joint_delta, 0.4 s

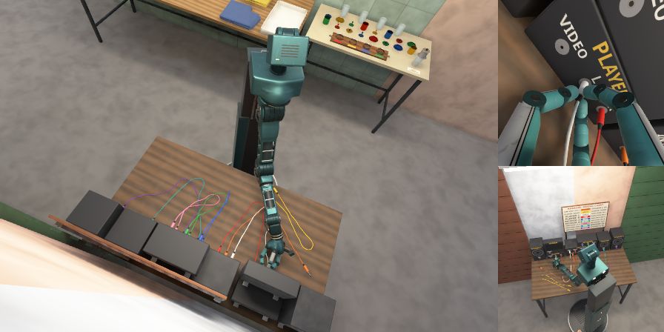R joints -7 15 72 15 -30 60, 672 8 43, 86 -42 -30, -24 -84 48, 9, tips 0 -13 152, 11 6 153, -11 6 152. Torso joints 665. Base. Camera 806 -231 1374, -46 12 -88, 6 99 11

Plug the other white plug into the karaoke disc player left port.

R474451635434423578510t500497501i505502500m496502501 B500500500
